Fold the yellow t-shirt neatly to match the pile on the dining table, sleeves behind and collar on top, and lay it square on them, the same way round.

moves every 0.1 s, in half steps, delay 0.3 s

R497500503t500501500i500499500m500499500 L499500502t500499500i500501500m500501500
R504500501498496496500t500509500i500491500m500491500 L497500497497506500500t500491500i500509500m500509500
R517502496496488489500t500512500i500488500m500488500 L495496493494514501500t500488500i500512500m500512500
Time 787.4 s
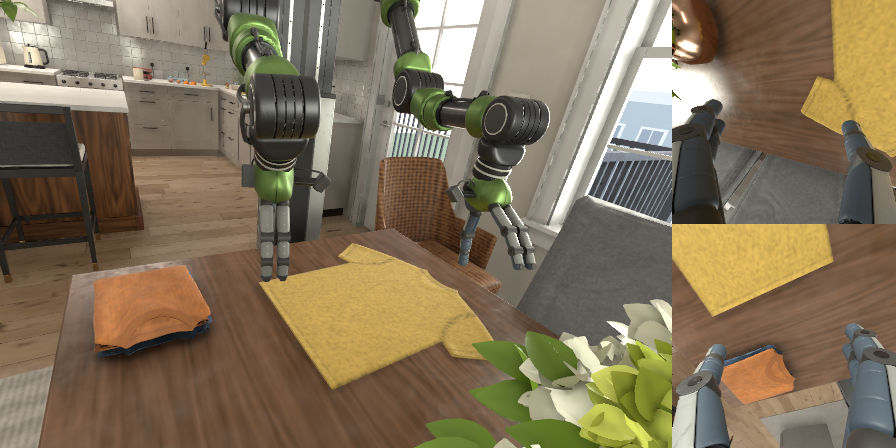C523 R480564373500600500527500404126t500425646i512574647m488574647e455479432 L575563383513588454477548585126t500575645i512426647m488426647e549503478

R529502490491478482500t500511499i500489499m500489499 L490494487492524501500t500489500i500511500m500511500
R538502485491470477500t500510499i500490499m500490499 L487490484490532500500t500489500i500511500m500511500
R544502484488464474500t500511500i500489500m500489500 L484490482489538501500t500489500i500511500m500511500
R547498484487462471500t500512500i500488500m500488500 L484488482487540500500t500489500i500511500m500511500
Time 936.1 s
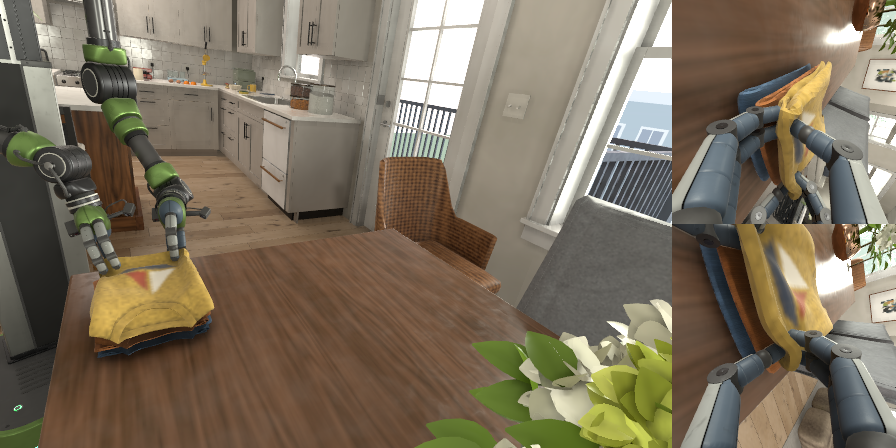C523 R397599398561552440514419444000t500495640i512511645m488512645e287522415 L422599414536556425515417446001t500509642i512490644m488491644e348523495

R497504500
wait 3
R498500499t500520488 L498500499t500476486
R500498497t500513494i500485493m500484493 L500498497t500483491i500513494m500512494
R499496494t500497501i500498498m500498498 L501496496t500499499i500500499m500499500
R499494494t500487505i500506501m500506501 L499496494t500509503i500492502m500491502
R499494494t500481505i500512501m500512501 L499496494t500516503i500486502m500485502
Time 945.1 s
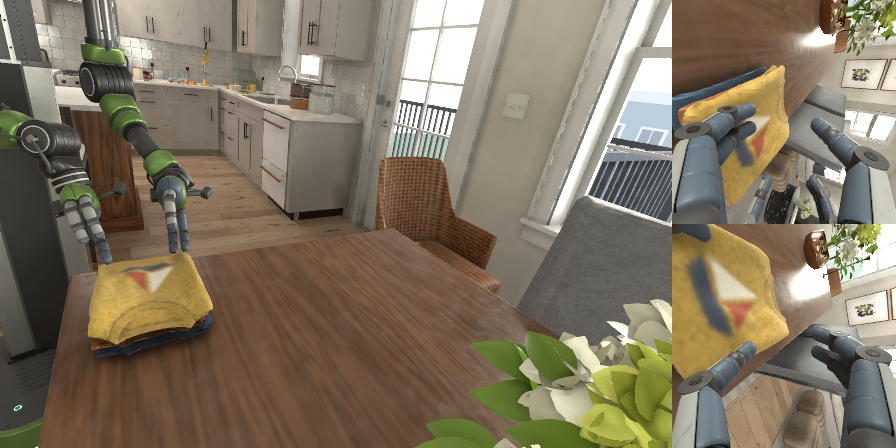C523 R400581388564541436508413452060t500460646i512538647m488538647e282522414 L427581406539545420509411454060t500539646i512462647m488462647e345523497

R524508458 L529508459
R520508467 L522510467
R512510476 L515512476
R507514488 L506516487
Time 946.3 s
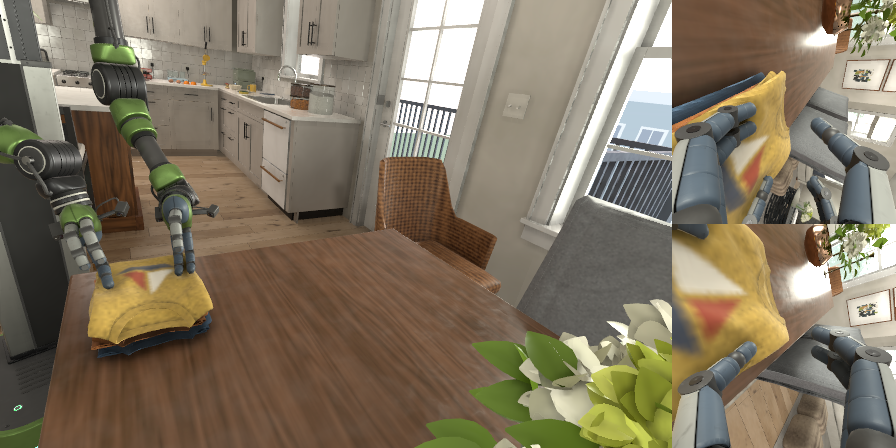C523 R406588378564541435508413452060t500460646i512538647m488538647e291521413 L434588396539545420509411454060t500539646i512462647m488462647e359522487

R497504500 L498506499
R498492499 L500496497m500498500
R500480497 L500484497i500498500m500497500
R502466494 L501468496
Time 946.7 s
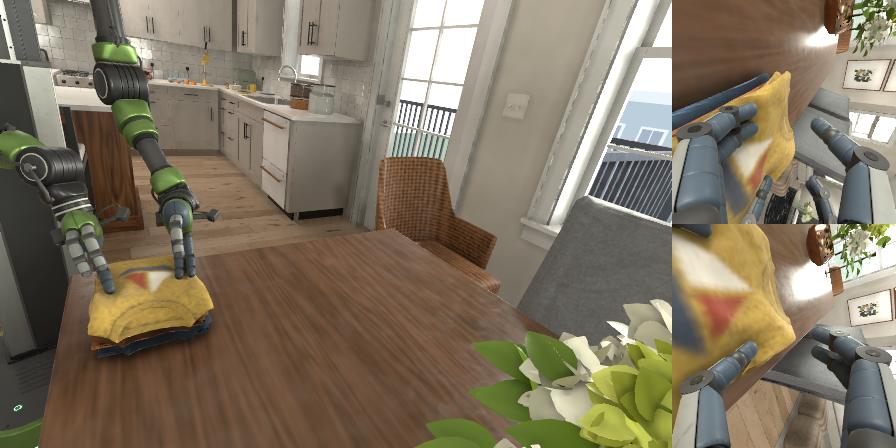C523 R406591378564541436508413452059t500462646i512538647m488538647e292521412 L434590396539545420509411454058t500539646i512463646m488464647e362521485

R502458494t500499500 L502458494
R504460493 L504460493
R505470488 L505470488
R509484479 L511484480m500501500
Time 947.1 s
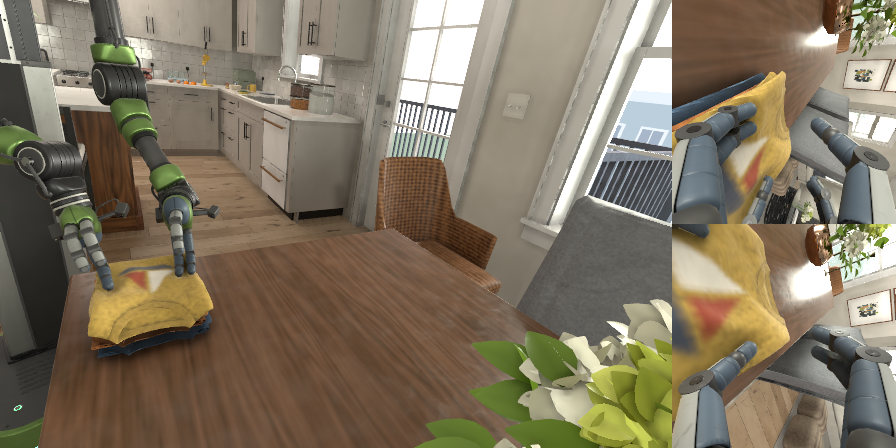C523 R406587377564542436508413452060t500461646i512538647m488538647e291521412 L434587395539546420509412454060t500539646i512462646m488462647e359522487

R516494471 L517496473
R522502461 L523504462
R524506458 L527506458
R522506461 L523506462
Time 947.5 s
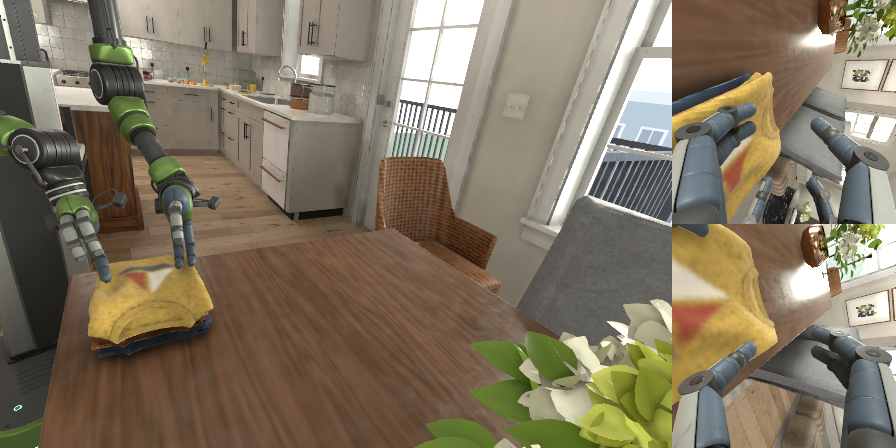C523 R407582375564541436508413452060t500461646i512538647m488538647e290521412 L436582393539545420509412454060t500539646i512462646m488462647e357522488

R515508469 L519508471
R510512482 L510512482
R505518491 L505518488
R501526496 L502526494
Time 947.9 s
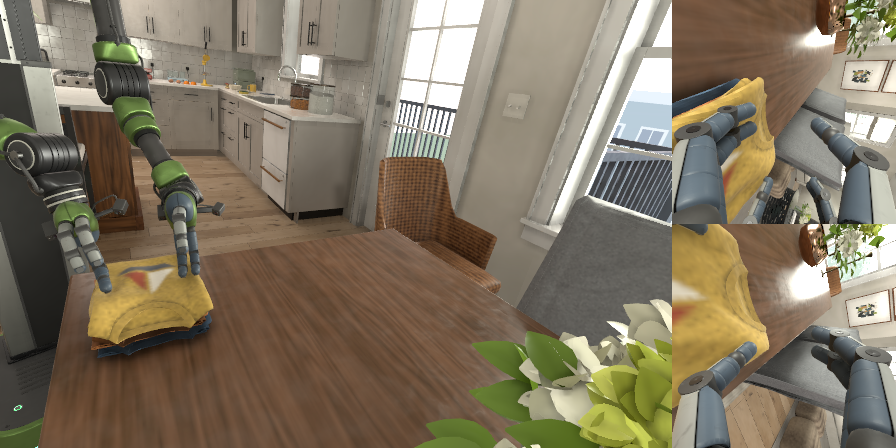C523 R412583368564541436508413452060t500461646i512538647m488538647e295520410 L440582387539545420509411454060t500539646i512462646m488462647e363521483

R500530497 L501532496
R500532497 L501536498
R501532498 L501534498
R500526500 L501528498
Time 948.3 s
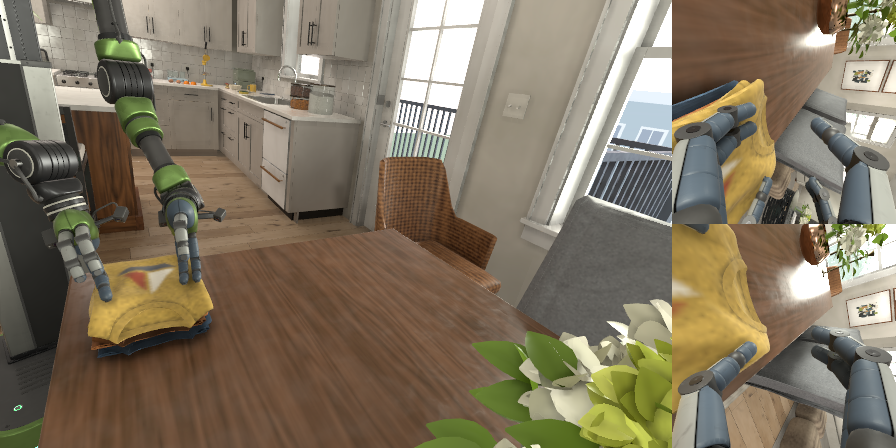C523 R413586366564541436508413452060t500461646i512538647m488538647e298519409 L441585385539545420509411455060t500539646i512462646m488462647e368519479

R500520500 L500520497
L498514499i500501500m500499500
L498510499
R498500499 L498504499i500499500m500497500
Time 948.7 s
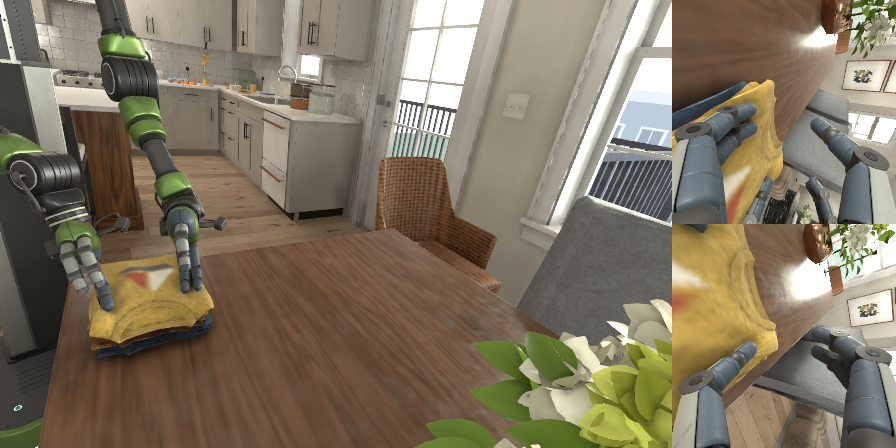C523 R413590366564541435508413452060t500461646i512538647m488538647e301518409 L442590385539545420509411454059t500539646i512462646m488463647e374517474

R498494499 L500498497m500496500
R497486500 L498490499m500495501
R499476502t500498500 L497480500
R499466502t500498500 L497470500m500496501
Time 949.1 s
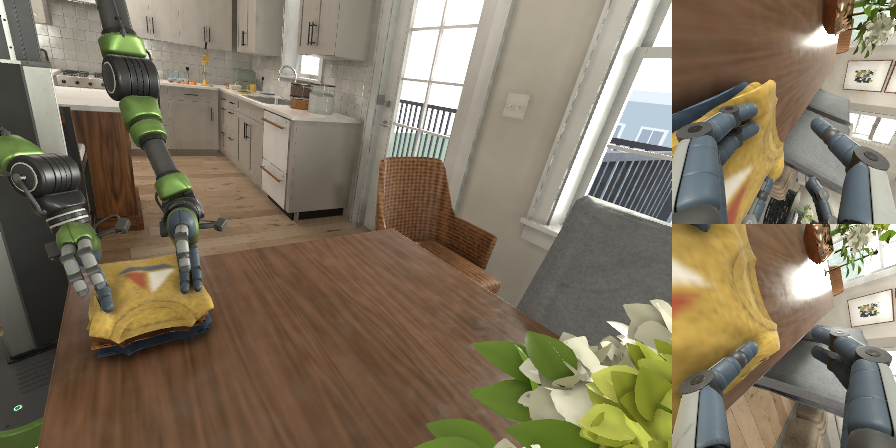C523 R413591366564541436508413452059t500462645i512538647m488538647e301518409 L441590385539546420509412454058t500539646i512463646m488465646e375516473

R497458503t500499500 L497460503m500497500
R497450503 L497450503m500500499
R497452503t500501500 L497452503m500502499
R499468502 L499466502
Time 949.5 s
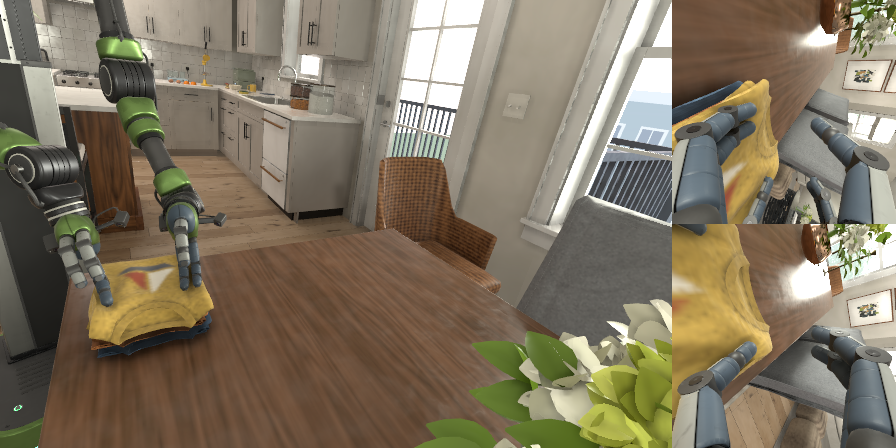C523 R413586366564542436508413452061t500460645i512538647m488538647e299519409 L441586384539546420509412454061t500539646i512462646m488460647e370519477

hold
hold
hold
hold
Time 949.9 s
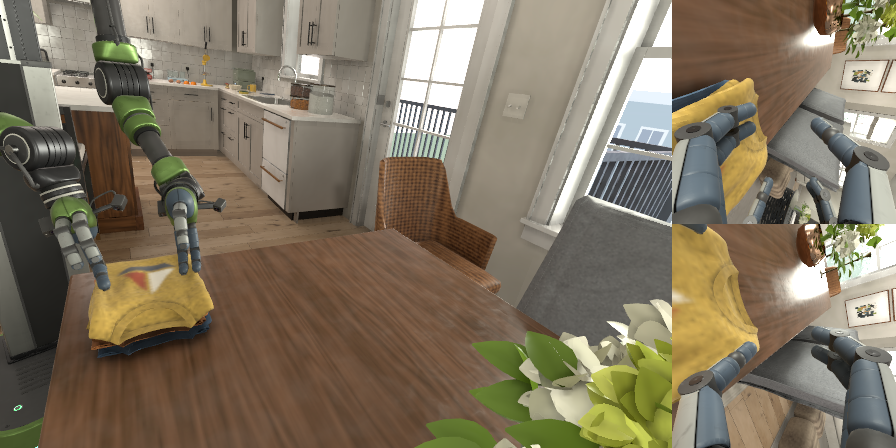C523 R413579366564541436508413452060t500461645i512538647m488538647e296520410 L441579385539545420509412454060t500539646i512462646m488461646e364521482

R497498500 L497500500
R494496501t500498500i500502500m500502500 L497498503t500502500i500498500m500499500
R490490502502500501500 L499492504502500501500
R489486504503500503500t500496500i500503500m500503500 L501486508t500504500i500497500m500497500
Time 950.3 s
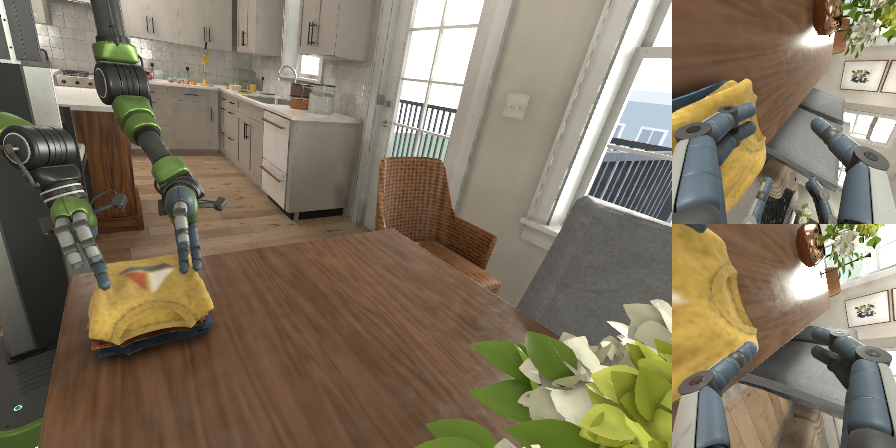C523 R413579366564541436508413452060t500461645i512538647m488538647e296520410 L441578385539545420509411454060t500539646i512462646m488461646e363521483

R485478506503500503500m500503500 L500478513504500501500
R480472509505500504500t500496500i500504500m500504500 L498472519506500502500t500504500i500496500m500496500
R473466514505500504500t500496500i500504500m500504500 L495466525507500504500t500504500i500496500m500496500
R468460517507500504500i500504500m500504500 L495460532506500505500i500496500m500496500
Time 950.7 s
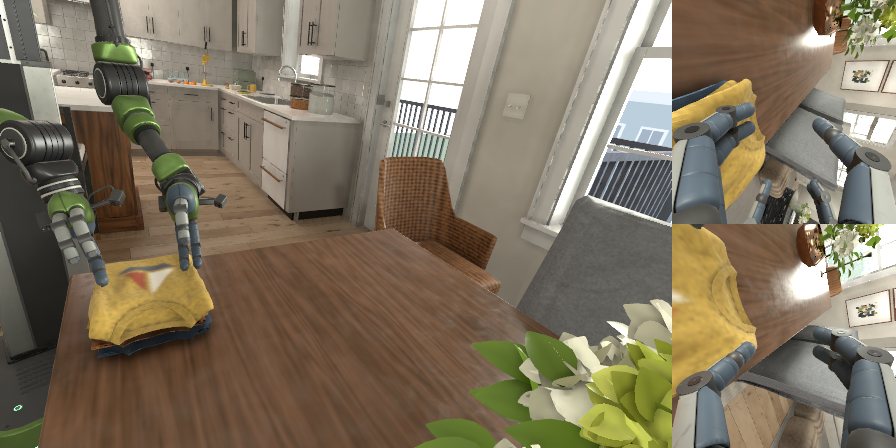C523 R412577366564543436509413451065t500458646i512540647m488540647e295520410 L441577386539546420509412454065t500542646i512460646m488460646e362521484

R461456522507500504500t500495500i500506500m500505500 L492458538506500505500t500505500i500495500m500494500
R457454527509500505500i500504500 L490454544506500505500m500496500
R453452532509500505500t500494500i500507500m500507500 L489452548509500505500t500507500i500493500m500493500
R451452535509500505500t500496500i500504500m500504500 L489454551509500505500t500504500i500496500m500496500
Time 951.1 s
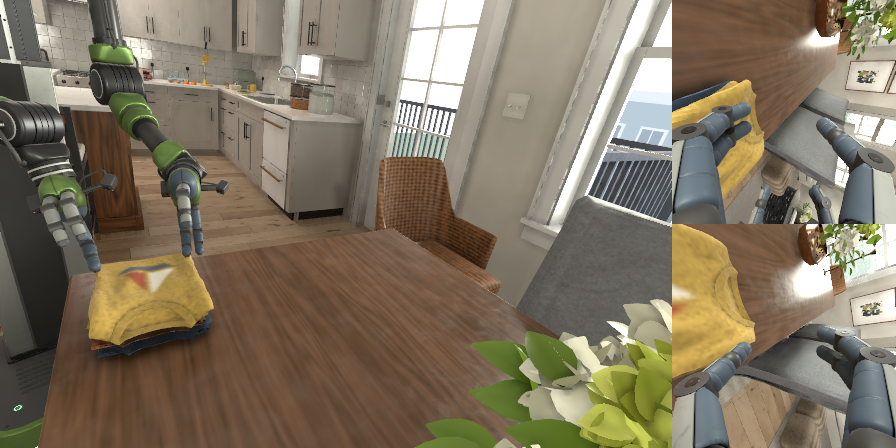C523 R408572368563546437511415449072t500454646i512544647m488544647e291521411 L441572389538550422511414450072t500545646i512456646m488456646e357522489

R448456535508500506500t500493500i500507500m500507500 L488456552509500505500t500507500i500493500m500493500
R448458538508502506500t500495500i500504500 L485458553509500505500t500504500i500496500m500496500
R447460539508502506500t500493500i500507500m500508500 L483460556509500505500t500507500i500492500m500493500
R446460541509500505500m500505500 L483462556509500505500t500504500i500495500m500496500
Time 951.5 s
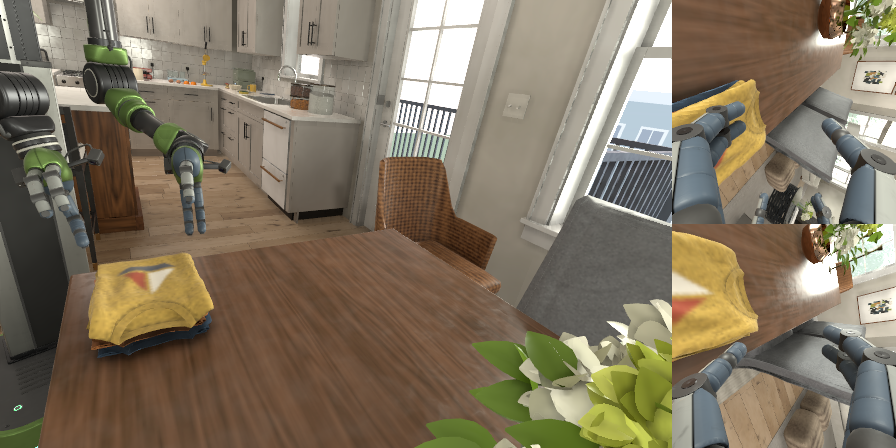C523 R399563374562551440514418444085t500448646i512551647m488551647e283522412 L439563398536555425514417446086t500552646i512450647m488449647e349523495

R444462542509500505500t500493500i500508500m500507500 L483464558509500508500t500507500i500492500m500492500
R443466544511500506500 L482466560509500508500t500504500i500496500m500495500
R443468547511500506500t500493499i500507499m500507499 L480468562511500506500t500508500i500493500m500492500
R443472547508500506500 L480472562509500505500t500505500m500496500
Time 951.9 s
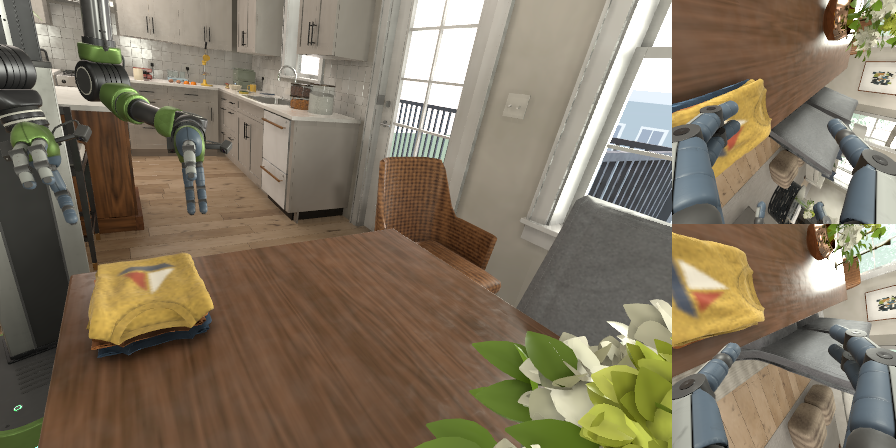C523 R391556381560556443516422440100t500441646i512558647m488558647e276523414 L437556408534560428516421442099t500559646i512442647m488443647e341522499

R445476545508500506500t500494500i500506500m500506500 L482476560509500505500t500507500i500493500m500494500
R449480543508500506500i500504500 L481480557507500504500m500496500
R454484537507500504500t500495500i500505500m500505500 L482486550506500505500t500505500i500495500m500495500
R459488534506500502500 L484490544506500505500t500504500i500496500m500496500
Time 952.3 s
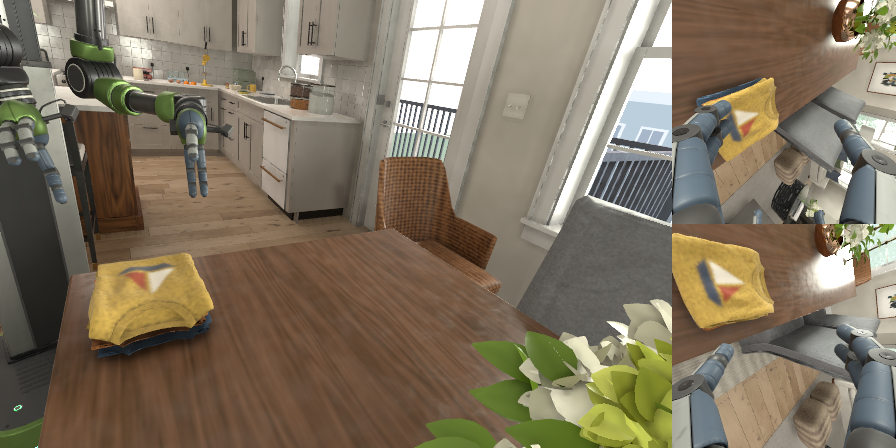C523 R381550388558562446519426436115t500434645i512565647m488565647e269523414 L434550418532565431519425437115t500567646i512434647m488435647e334521501

R464494528505500504500t500497500i500503500m500503500 L486494535m500497500
R474496522t500498500i500502500m500502500 L489496530504500501500m500498500
R482500516503500503500 L492500522
R488500511 L496500515502500501500
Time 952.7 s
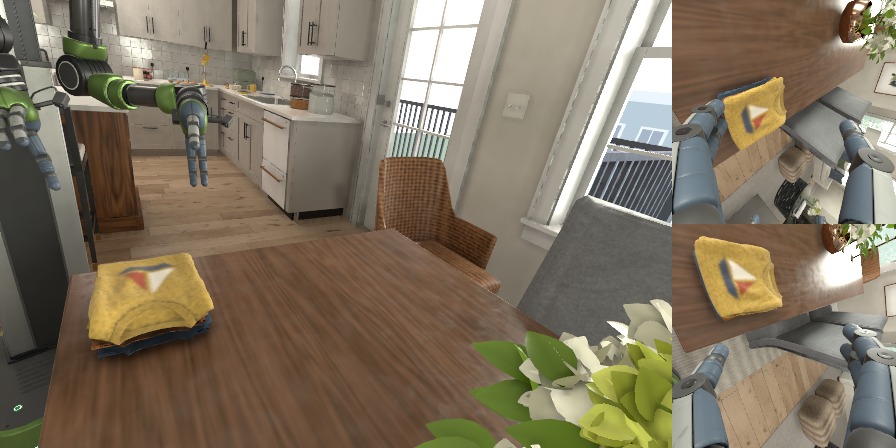C523 R374547395556565449521429433126t500428645i512571647m488571647e263522414 L431548426530569434522428434126t500573646i512428647m488428647e329520501

R492500506
hold
hold
hold
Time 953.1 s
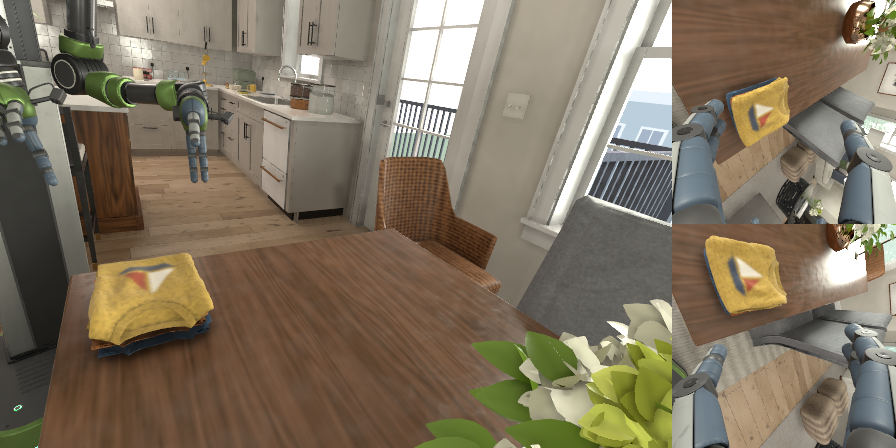C523 R370547397555567450522430432126t500426645i512573646m488573647e260522414 L430547430529570435522429433126t500574646i512427647m488427647e327520501

hold
hold
L499500502
hold
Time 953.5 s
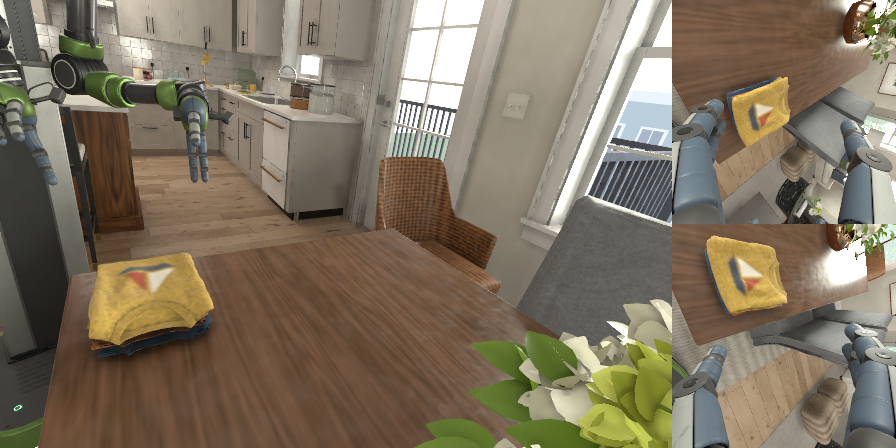C523 R370547398555567450522431432126t500426645i512573646m488573647e260522414 L430547430529570435522429433126t500574646i512427647m488427647e327520500

hold
L499502502
hold
hold
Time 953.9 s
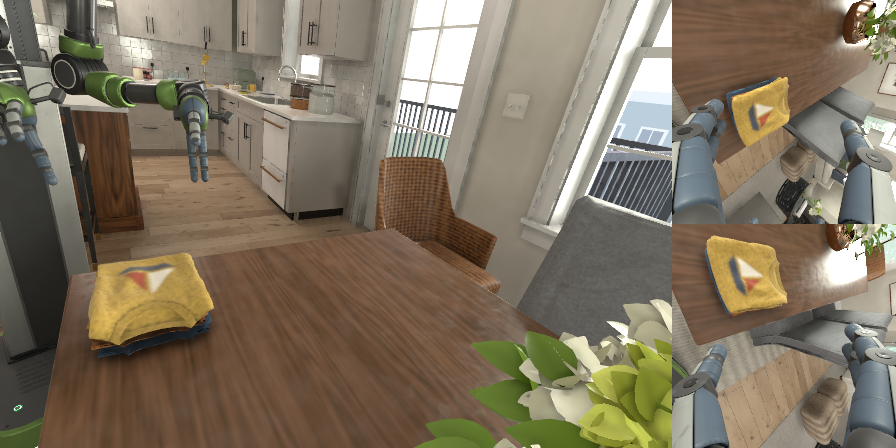C523 R370547398555567450522431432126t500426645i512573646m488573647e260522414 L430547430529570435522429433126t500574646i512427647m488427647e327520500

done
